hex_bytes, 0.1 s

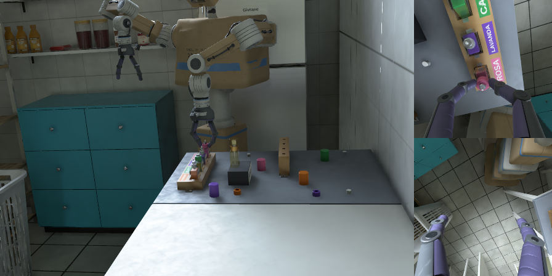R -371 275 2080, 0 100 0, 78 0 -62, 126, tips 0 -74 146, 0 74 147. L -44 500 1700, 0 100 0, -92 0 39, 19, tips 0 17 146, 0 -18 146. Base. Camera 581, -2 27 96, 100 7 0

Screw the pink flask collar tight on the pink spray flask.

8008008008008008000008008008008008008007F57FE7F57F68018A7F7F8007F37FD8008137F0800800800
